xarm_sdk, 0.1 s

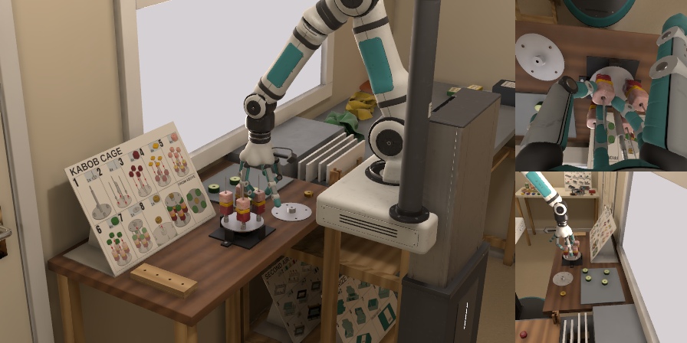R 435 47 990, 1 1 -100, 75 66 2, 30, tips 0 -23 147, 108 -36 133, 14 21 147, -12 17 146, -104 -34 137. Base. Camera -640 1687 1918, 50 -76 -41, -84 -55 0
arm.set_servo_cartesian([435.3, 46.5, 990.4, 179.0, 0.0, 131.2])
arm.set_gripper_position(162)
arm.move_thumb(0.0, -23.1, 146.9)
arm.move_index(108.2, -35.6, 133.4)
arm.move_middle(14.4, 20.5, 146.8)
arm.move_ring(-11.9, 17.2, 145.9)
arm.move_little(-103.9, -33.7, 136.5)
base.move(0.0, 0.0, 0.0)

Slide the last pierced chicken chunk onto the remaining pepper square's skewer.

arm.set_servo_cartesian([435.5, 46.9, 992.6, 179.0, 0.0, 131.2])
arm.set_gripper_position(188)
arm.move_thumb(0.0, -26.1, 146.9)
arm.move_index(108.1, -35.6, 133.7)
arm.move_middle(16.4, 22.5, 146.8)
arm.move_ring(-13.9, 20.2, 145.9)
arm.move_little(-104.2, -33.4, 136.0)
base.move(0.1, 0.0, 0.0)
